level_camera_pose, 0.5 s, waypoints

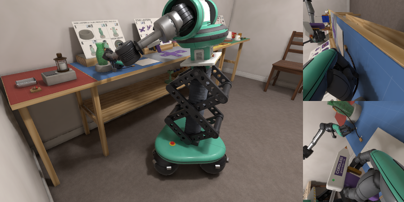R 36 262 1431, 30 4 -95, -86 45 -25, 49, tips 15 15 124, 24 79 126, 7 79 126, -10 41 62, -21 39 56. L -251 387 1217, -35 67 65, -88 0 -47, 0, tips 21 -44 80, 17 -49 125, 6 -44 75, -10 -40 66, -23 -39 59. Base. Camera 1151, 0 49 87, 100 0 0
R509566608530504405414545475049t500500500i500500500m500500500r500500500l500500500 L437597554465567565412500453000t500500500i500500500m500500500r500500500l500500500 B500500500

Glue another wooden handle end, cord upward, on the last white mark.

R509565608530504405414545475034t501506500i500497500m500496499r500500499 L436598556465567565412500453000i500501500
